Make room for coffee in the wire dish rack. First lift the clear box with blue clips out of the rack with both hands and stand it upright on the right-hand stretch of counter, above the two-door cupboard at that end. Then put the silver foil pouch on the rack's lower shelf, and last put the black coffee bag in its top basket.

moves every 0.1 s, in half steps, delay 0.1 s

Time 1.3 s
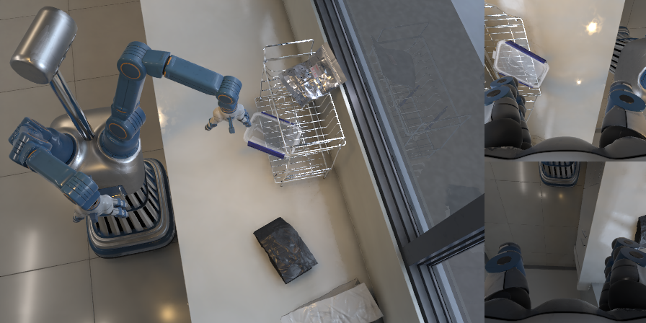C566 R404847354500600500598500521114t500428616i515570617m485570617e351828397 L501873448500600500402500479114t500572616i515429617m485429617e426812470

R500540500e500540500 L499538503e500540500
R500540500e500540500 L498538501e500540500
R499536503e503540501 L500536500e500540500
R498536501e502542499 L500538500e500540500
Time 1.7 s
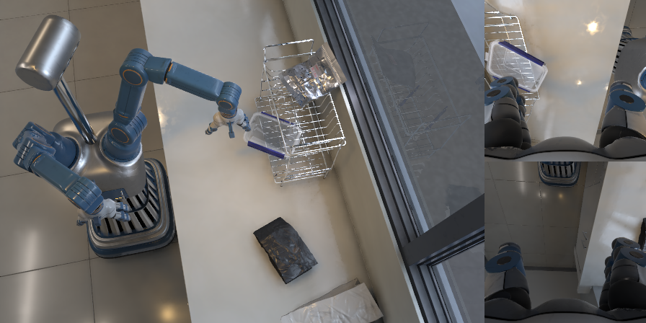C566 R405856354500600500598500521114t500428616i515570617m485570617e351837397 L500882449500600500402500479114t500572616i515429617m485429617e426821470

R500538500e502542499 L500540500e500540500
R500542500e498540501 L500542500e500540500
R500542500e498538501 L500542500e500540500
R500538500e500540500 L498540501e500540500
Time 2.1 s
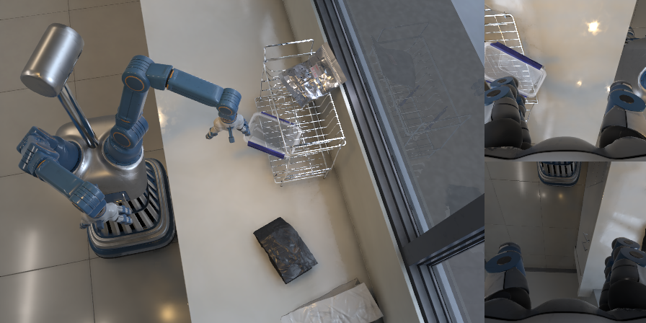C566 R405865354500600500598500521114t500428616i515570617m485570617e351846397 L501891449500600500402500479114t500572616i515429617m485429617e426830470

R500538500e500540500 L498536501e500540500
R498538501e503540501 L500536500e500540500
R498532501e507544500 L500532500e500540500
R501524502e513548498 L500526500e500538500
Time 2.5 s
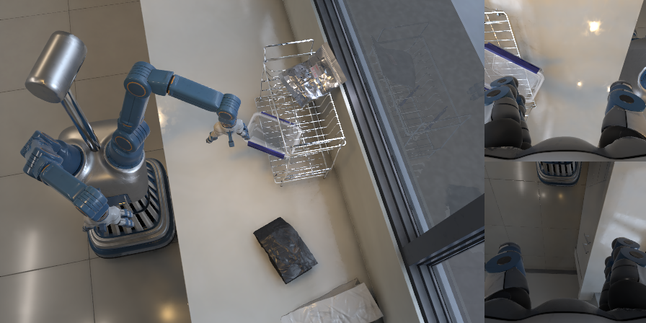C566 R404874354500600500598500521114t500428616i515570617m485570617e351854397 L500899449500600500402500479114t500572616i515429617m485429617e426839470

R501516502e511532498 L500516500e500524500
hold
R500500500
hold
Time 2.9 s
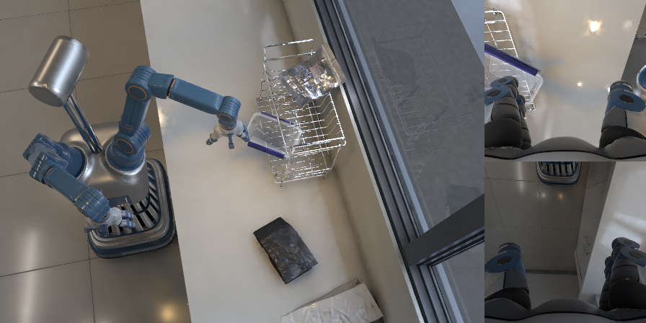C566 R404876354500600500598500521114t500428616i515570617m485570617e353861397 L501902448500600500402500479114t500572616i515429617m485429617e426844470

hold
hold
R505504504503508498500t500502500i500496500m500496500 L500502507499502496500t500497500i500504500m500504500
R512510507508518494500t500509500i500491500m500491500 L501506512497504492500t500491500i500510500m500510500
R518518509514530488500t500510501i500493501m500493501 L500508514498506489500t500490501i500507501m500507501
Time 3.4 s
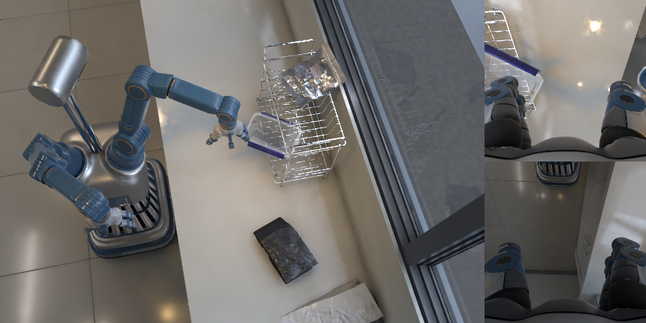C566 R405877354501600501598499519114t500429616i515570618m485570618e353861397 L501902449501600500402501479114t500571616i515430617m485430617e426844470

R523524513517540486500t500509503i500494502m500494502 L501508519498506487500t500491503i500506502m500506502
R526526516519544485500t500500499i500499499m500499499 L501510523496508483500t500499499i500501499m500501499
R529528517520546484500t500502499i500498499m500498499 L502512528495510482500t500498499i500503499m500503499
R529526517522546483500t500500498 L502514528494510480500t500500498i500501499m500501499
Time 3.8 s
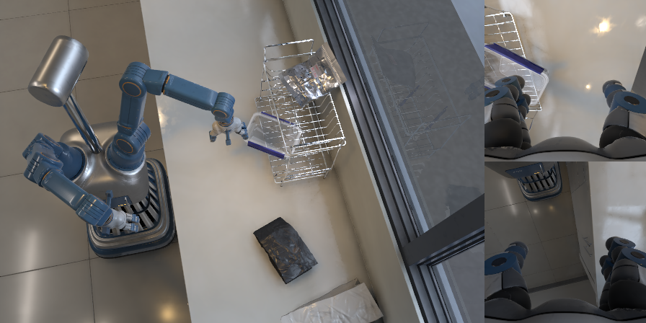C566 R410882357512599511599489491102t500438618i515562619m485562619e349860396 L501904453511599497402511484102t500562618i515438619m485438619e420843473

R527526515522546483500t500502499i500497499m500497499 L502514528495510479500t500498499i500503499m500503499
R527528515520546484500t500504501i500497501m500497501 L502514528495510479500t500493501i500505501m500505501
R529528517520548484500t500513501i500489501m500489501 L500514529495510479500t500499500i500501500m500501500
R529526517520548484500t500502500i500498500m500498500 L500514529494510480500t500494501i500504501m500504501
